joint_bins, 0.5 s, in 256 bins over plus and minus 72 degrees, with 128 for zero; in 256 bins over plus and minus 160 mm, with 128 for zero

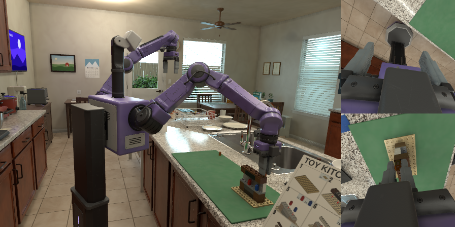R joints 145 22 -58 89 41 -67 60, 337 -652 147, 0 0 -100, -92 39 0, 14. L joints 154 -4 33 38 58 -160 96, 480 95 526, 0 0 -100, 0 -100 0, 94. Torso joints 809. Base. Camera -520 -1046 523, 65 74 -18, 75 -66 3

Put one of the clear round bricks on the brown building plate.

128 128 128 128 128 128 128 99 128 128 128 128 128 128 128 255 128 128 128 128
